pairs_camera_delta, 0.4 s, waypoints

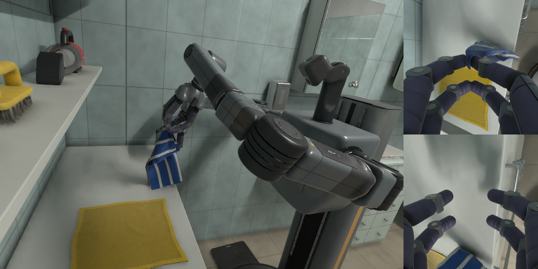R -192 64 1191, -54 83 15, 78 43 45, 49, tips 22 -34 176, 22 34 176, -22 35 176, -22 -34 176. L -116 -33 882, -57 75 35, 78 35 51, 0, tips 22 6 177, 22 -13 177, -22 -5 177, -22 7 176. Camera 1445, 11 -93 -35

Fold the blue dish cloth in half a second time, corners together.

R: grip=+1 thumb thumb_x=+0 thumb_y=+0 thumb_z=+0 index index_x=+0 index_y=+0 index_z=+0 middle middle_x=+0 middle_y=+0 middle_z=+0 ring ring_x=+0 ring_y=-1 ring_z=+0 | L: position x=-1 y=-51 z=-38 rotation rx=+5.5 ry=+2.7 rz=-3.1 thumb thumb_x=+0 thumb_y=-28 thumb_z=-17 index index_x=+0 index_y=+41 index_z=-24 middle middle_x=+0 middle_y=+37 middle_z=-24 ring ring_x=+0 ring_y=-36 ring_z=-23
